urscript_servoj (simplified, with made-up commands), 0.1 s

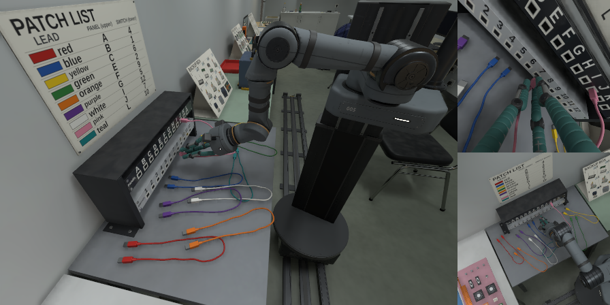R joints -13 80 75 107 24 -75 111, 418 -501 88, 29 -83 -48, 16 -45 88, 16. Torso joints 823. Base. Camera 843 -49 576, -66 -41 -63, -52 86 -1
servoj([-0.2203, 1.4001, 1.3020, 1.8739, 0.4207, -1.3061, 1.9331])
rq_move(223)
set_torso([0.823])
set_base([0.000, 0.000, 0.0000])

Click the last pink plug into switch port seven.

servoj([-0.1809, 1.3728, 1.2834, 1.8725, 0.3729, -1.2539, 1.9013])
rq_move(255)
set_base([0.000, 0.000, 0.0002])
